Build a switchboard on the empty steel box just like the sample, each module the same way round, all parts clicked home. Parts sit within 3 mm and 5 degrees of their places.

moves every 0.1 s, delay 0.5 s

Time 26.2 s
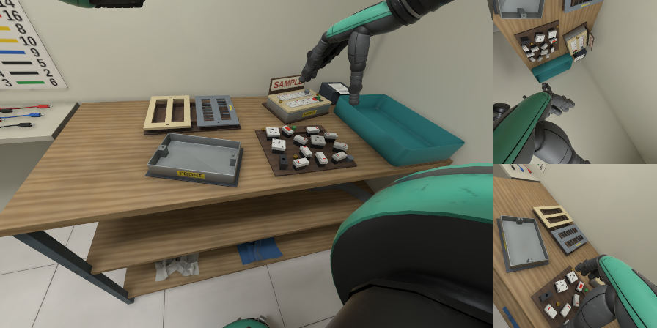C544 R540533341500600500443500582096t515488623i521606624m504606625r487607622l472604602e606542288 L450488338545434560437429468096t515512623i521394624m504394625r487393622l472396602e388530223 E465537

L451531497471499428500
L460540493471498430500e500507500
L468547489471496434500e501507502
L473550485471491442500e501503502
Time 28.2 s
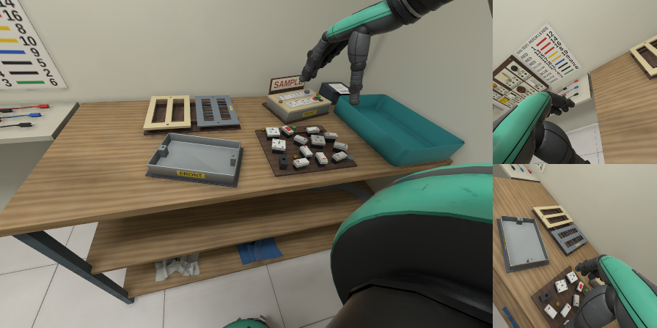C544 R540533341500600500443500582096t515488623i521606624m504606625r487607622l472604602e606541288 L381535308496599511552512415096t515512623i521394624m504394625r487393622l472396602e381532205 E465537

hold
hold
L500501498
hold
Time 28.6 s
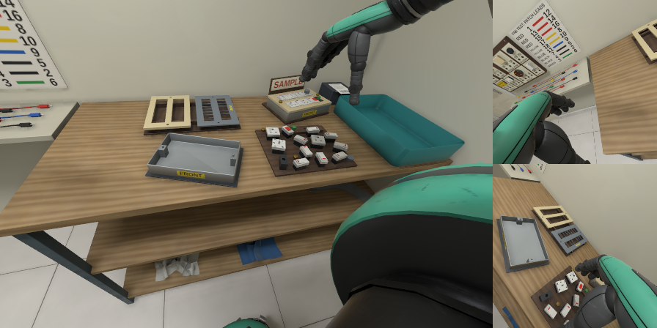C544 R540533341500600500443500582096t515488623i521606624m504606625r487607622l472604602e606541288 L381537301500600501557500418096t515512623i521394624m504394625r487393622l472396602e381531204 E465537

L500502496
hold
hold
hold
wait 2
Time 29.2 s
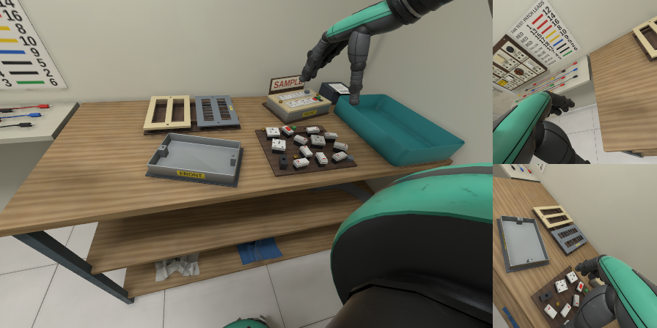C544 R540533341500600500443500582096t515488623i521606624m504606625r487607622l472604602e606541288 L381537301500600500557500418096t515512623i521394624m504394625r487393622l472396602e381531204 E465537

R498501498
R497502499500500501500
R496502500499500501500e498505503
R495503500499500502500e497505503
R494503501499500502500e497507504
R493504501499500503500e497507503
R492505501498500503500e496508505
